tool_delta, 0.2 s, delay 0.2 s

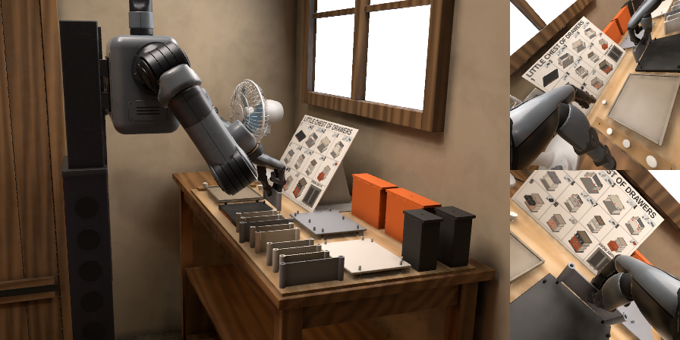R 56 429 1679, 8 100 1, 91 -8 41, 0, tips 16 40 123, 24 55 124, 6 53 124, -14 43 56. L -104 363 2000, 2 100 -1, -98 2 21, 96, tips 17 13 122, 29 -106 123, 6 -107 125, -13 -40 67. Base. Camera 1262, 0 21 98, 100 -1 0

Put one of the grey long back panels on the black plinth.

R500499516500499497500t503524490i499488495m500485491r500500500 L500500500t500500500r500500500
